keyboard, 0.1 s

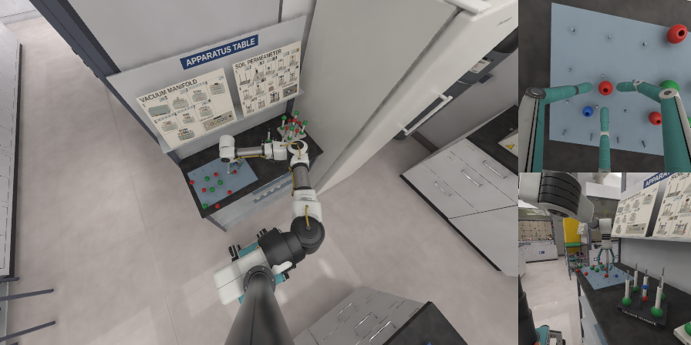R -170 1047 538, 0 100 0, -98 0 -20, 44, tips 0 -29 199, 25 14 199, -25 14 199. Base. Camera 1110, 0 90 44, 100 0 0

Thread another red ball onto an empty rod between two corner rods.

> x1
